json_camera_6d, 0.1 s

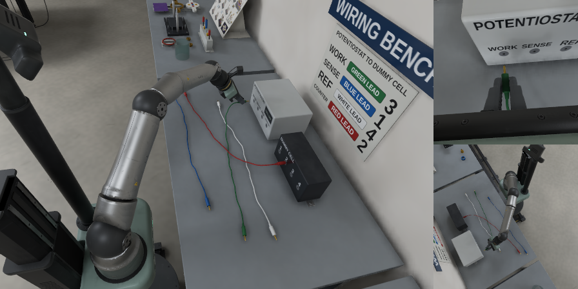R 112 -201 1178, 60 41 69, 23 74 -64, 11. Base. Camera 796, 7 -67 -74
{"arm": {"position": [0.112, -0.201, 1.178], "rotation": [0.768, -0.540, -0.345, 0.231, 0.736, -0.637], "gripper": 0.011}, "base": [0.000, 0.000, 0.000]}

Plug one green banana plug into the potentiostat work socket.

{"arm": {"position": [0.118, -0.200, 1.180], "rotation": [0.767, -0.538, -0.349, 0.226, 0.736, -0.639], "gripper": 0.000}, "base": [0.000, 0.000, 0.000]}
